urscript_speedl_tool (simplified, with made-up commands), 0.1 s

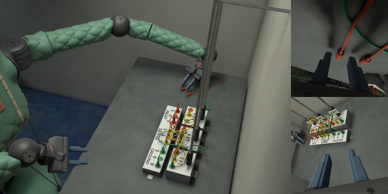R -196 942 722, 74 56 37, 6 50 -87, 31. L 235 1224 1421, -57 72 -38, 55 0 -83, 30. Base. Camera 1249, 1 68 74, 100 -1 0

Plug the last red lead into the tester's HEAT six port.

right: speedl(in_tool([0.000, 0.000, 0.000, 0.00, 0.00, 0.00]), a=5)
right: rq_move(184)
left: speedl(in_tool([0.017, -0.003, 0.022, -0.06, -0.02, 0.02]), a=5)
left: rq_move(185)
set_base([0.000, 0.000, 0.00])
